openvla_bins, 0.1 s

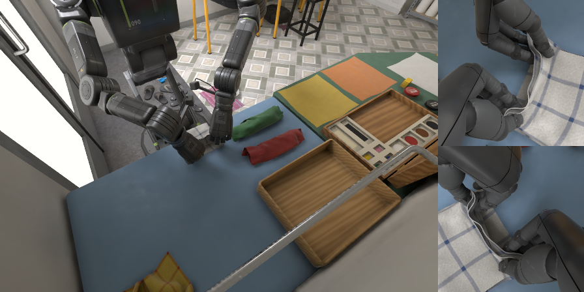R -99 10 753, -25 13 96, 83 55 14, 0, tips 15 38 126, 22 53 126, 4 50 127, -12 47 122, -28 49 109. L -16 -32 780, -8 42 90, 11 -90 43, 0, tips 16 -39 124, 21 -53 126, 4 -50 125, -12 -47 122, -28 -50 109. Base. Camera 663, -2 -57 -82

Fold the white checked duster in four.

129 130 129 129 128 128 1 128 128 128 128 128 128 128 128 128 128 128 128 128 128 128 129 130 129 128 128 128 0 128 128 128 128 128 128 128 128 128 128 128 128 128 128 128 128 128 128
